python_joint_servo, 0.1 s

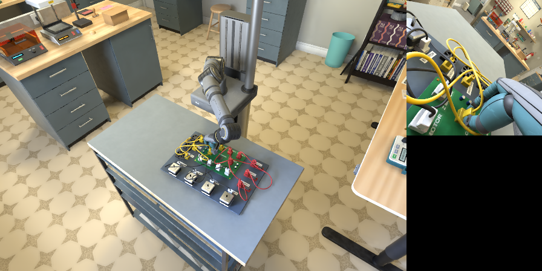R joints -27 66 43 45 125 -114 -27, 458 269 899, 0 -1 -100, -16 -99 1, 1, tips 10 29 104, 13 48 106, 6 37 54. Torso joints 509. Base. Camera 1008 718 1758, -51 -45 -73, -62 78 -5
arm.servo_j([-0.463, 1.143, 0.749, 0.787, 2.178, -1.981, -0.464])
arm.gripper.move(0.001)
arm.move_thumb(0.010, 0.029, 0.104)
arm.move_index(0.013, 0.048, 0.106)
arm.move_middle(0.006, 0.037, 0.054)
torso.move(0.509)
base.move(0.000, 0.000, 0.000)

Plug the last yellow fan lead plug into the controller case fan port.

arm.gripper.move(0.031)
arm.move_thumb(0.013, 0.007, 0.104)
arm.move_index(0.013, 0.072, 0.105)
arm.move_middle(0.006, 0.037, 0.058)
